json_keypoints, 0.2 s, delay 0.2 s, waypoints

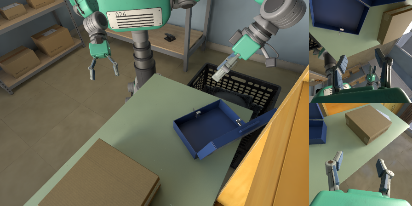R 549 -87 230, 75 13 -64, 15 -99 -3, 85. L 651 328 301, 5 -55 -83, 85 -41 33, 72. Base. Camera 1100 160 686, -65 -7 -75, -1 100 -9
{"right": {"points": [458.3, -102.3, 307.7, 540.8, -34.9, 231.7, 556.5, -138.3, 229.1]}, "left": {"points": [644.5, 394.3, 400.9, 689.8, 308.9, 316.2, 611.5, 346.8, 286.2]}, "base": [0.0, 0.0, 0.000]}

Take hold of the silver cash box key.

{"right": {"points": [457.0, -75.4, 297.3, 540.5, -14.5, 221.0, 554.3, -105.1, 218.8]}, "left": {"points": [650.3, 415.1, 396.9, 695.9, 331.5, 313.8, 625.6, 356.6, 287.7]}, "base": [0.0, 0.4, -0.001]}
